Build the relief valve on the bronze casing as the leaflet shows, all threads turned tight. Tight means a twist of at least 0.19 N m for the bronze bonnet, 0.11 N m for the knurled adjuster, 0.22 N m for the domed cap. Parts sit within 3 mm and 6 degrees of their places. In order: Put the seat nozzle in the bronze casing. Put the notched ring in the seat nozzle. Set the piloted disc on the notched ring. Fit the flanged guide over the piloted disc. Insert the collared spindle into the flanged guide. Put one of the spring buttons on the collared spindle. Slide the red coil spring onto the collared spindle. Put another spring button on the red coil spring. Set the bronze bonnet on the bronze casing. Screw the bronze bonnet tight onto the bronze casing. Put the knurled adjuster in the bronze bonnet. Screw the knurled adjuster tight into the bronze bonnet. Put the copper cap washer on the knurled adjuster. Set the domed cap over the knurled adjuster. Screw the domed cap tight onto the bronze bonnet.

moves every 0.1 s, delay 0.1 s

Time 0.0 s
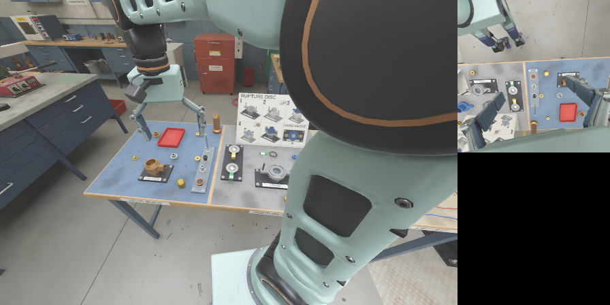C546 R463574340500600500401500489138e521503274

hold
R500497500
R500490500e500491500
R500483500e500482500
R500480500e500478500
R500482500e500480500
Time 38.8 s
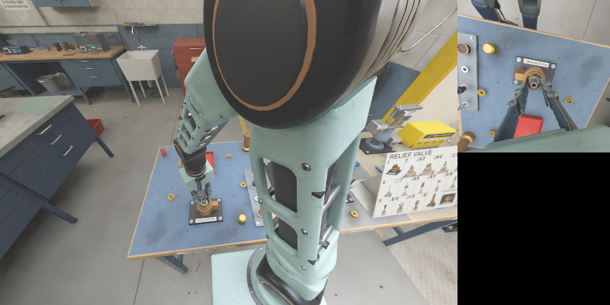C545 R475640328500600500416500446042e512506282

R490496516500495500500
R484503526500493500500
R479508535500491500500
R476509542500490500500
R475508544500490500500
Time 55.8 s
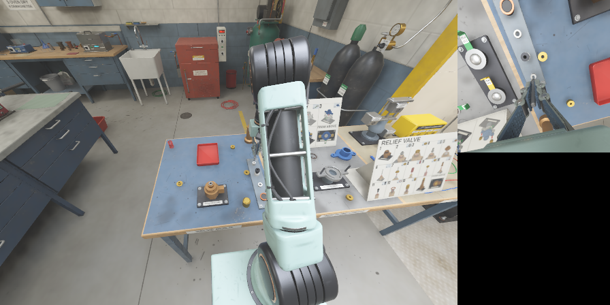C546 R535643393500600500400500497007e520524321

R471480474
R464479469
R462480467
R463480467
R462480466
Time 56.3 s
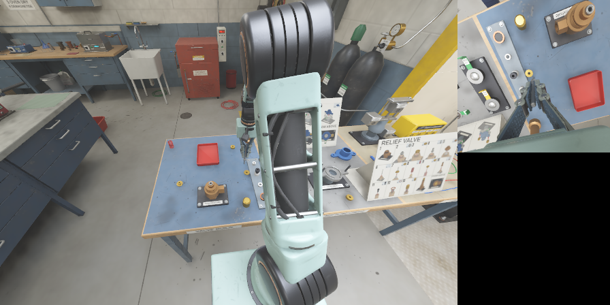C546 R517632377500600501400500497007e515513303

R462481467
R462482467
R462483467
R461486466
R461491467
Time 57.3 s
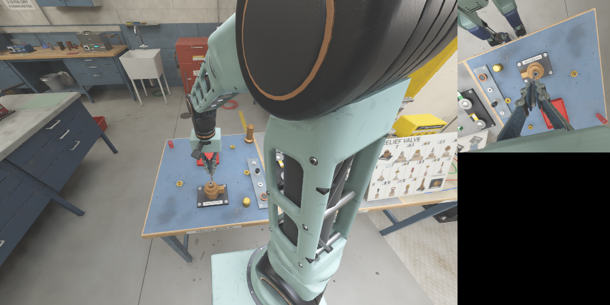C545 R482624347500600500400500497007e516506282

hold
R500500500
hold
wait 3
R500504500
R500509500
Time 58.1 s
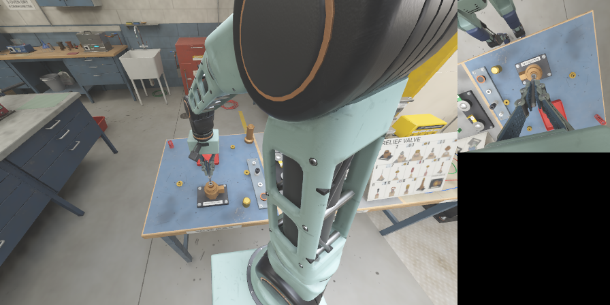C545 R481624347500600500400500497007e515506283

R500510500
R500508500
R500508500
R500511500
R500512499
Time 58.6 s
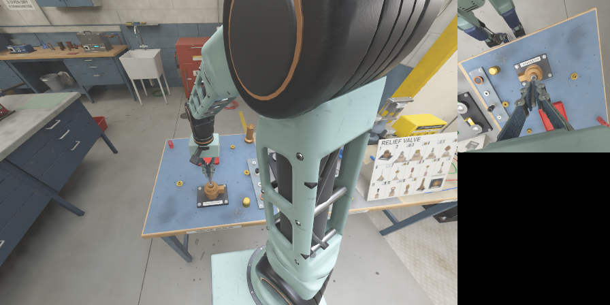C545 R481629347500600500400500497007e513507285

R500511499
R500510499
R500509500
R500506500
hold
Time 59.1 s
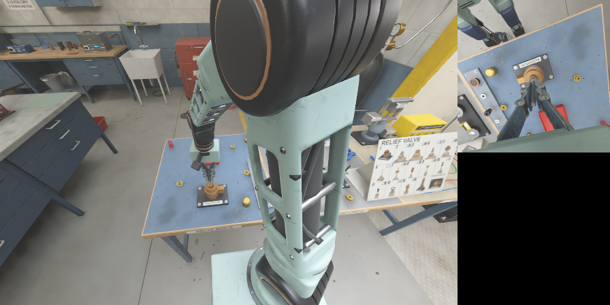C546 R481635347500600500400500497007e511508287

hold
R500502500500500500519
hold
hold
hold
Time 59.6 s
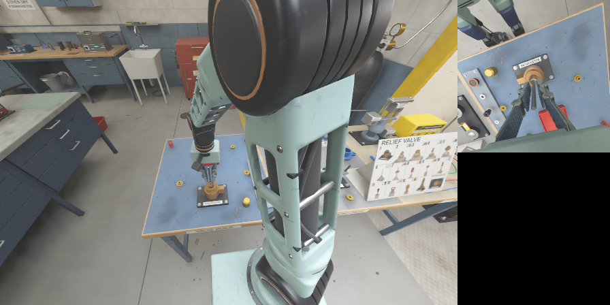C546 R481635347500600500400500497026e511508287

hold
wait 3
R500489500
R500476500
R500465499
R500460500
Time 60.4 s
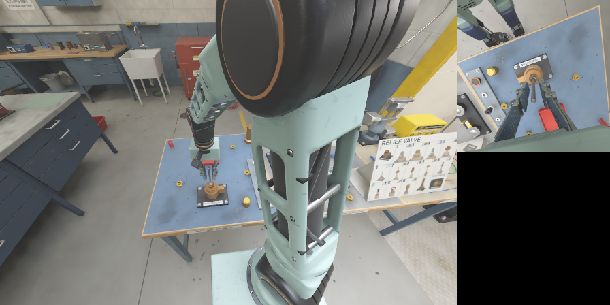C545 R481628347500600500400500497026e515506283

R500462500
R500469501499500500516
R497478508499499500500
R494489516500497500500
R487503523500495499500
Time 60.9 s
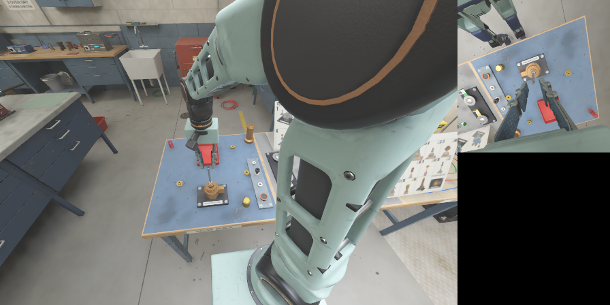C545 R480612349499600500400499496040e518505280

R480514525500494499500
R471528520500492500500
R467537511500491501500e468515523
R465541506501491501500e468517521
R464542506501492500500
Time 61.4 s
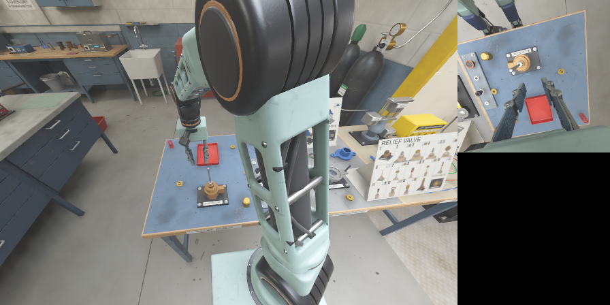C546 R467624359500600499402500482042e502512294

R465543507501492500500
R464542507501491501500
R465541506501491501500
R465542506500491501500
R468538506500493501500
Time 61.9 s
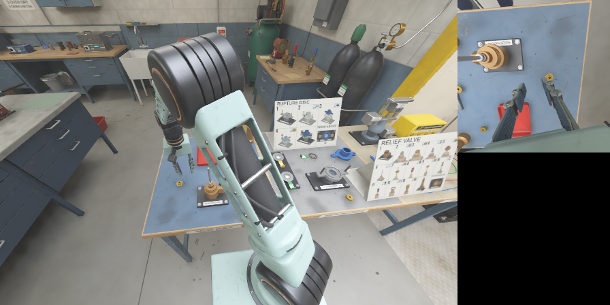C545 R448647363501600500406501466042e486527307

R474531505501494501500
R481522503501496501500
R487515502501497501500
R494507501
hold
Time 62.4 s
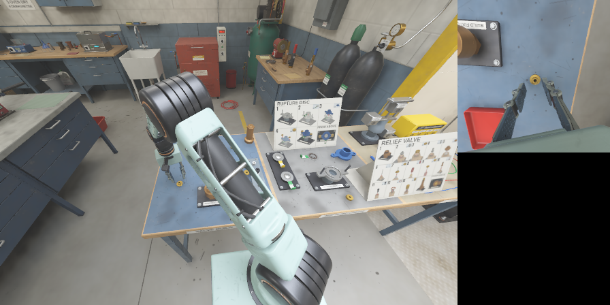C546 R437661365501600500409501458042e479536311

hold
hold
hold
R500510500500500500492
R500520500
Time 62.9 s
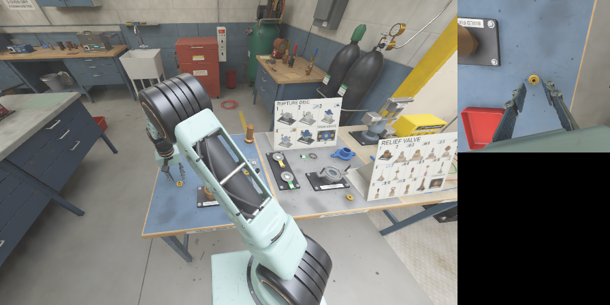C545 R436662365500600500409500458041e479536312

R500522500
R500516500
R500509499
hold
hold
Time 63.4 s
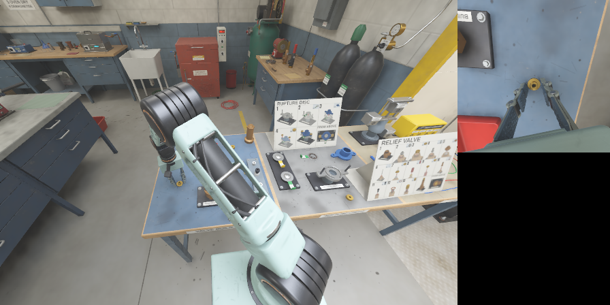C546 R437670365500600500409500458034e477540314

R500500500500500500474
hold
hold
hold
hold
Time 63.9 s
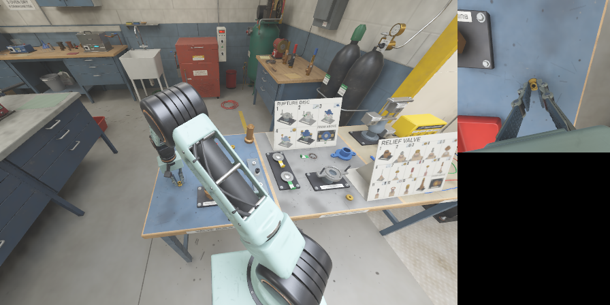C545 R437669365500600500409500458017e477540314

hold
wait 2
R502488499
R506475499
R514462497
R523456495
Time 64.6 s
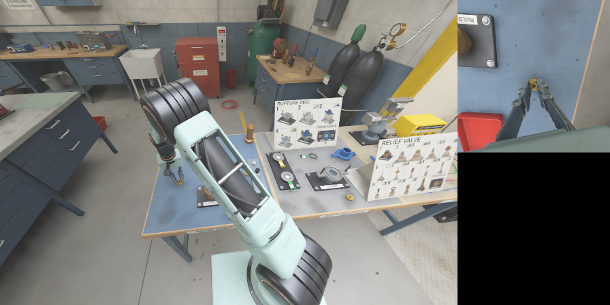C546 R439662364500600500409500458017e481533311

R527453494
R529453493
R530454493
R531454493
R531455493
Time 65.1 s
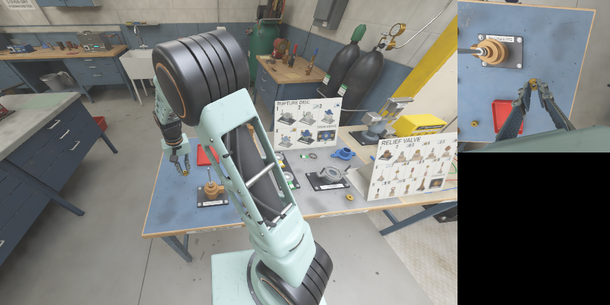C545 R453637361500600501409500458017e497517299

R532455492
R534456491
R533459491
R533468489
R531478488
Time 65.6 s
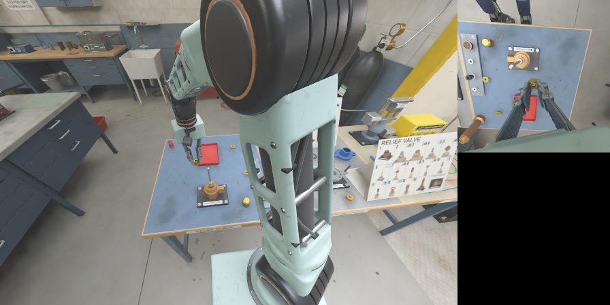C546 R471614356499600501409500458017e514507286

R524489489
R516497492
R508500496
hold
R500500500
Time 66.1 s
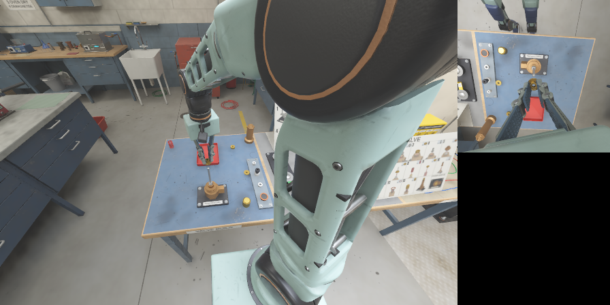C545 R481610351500600500409500458017e519505281

hold
hold
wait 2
R501503493
R502506488
R502507488
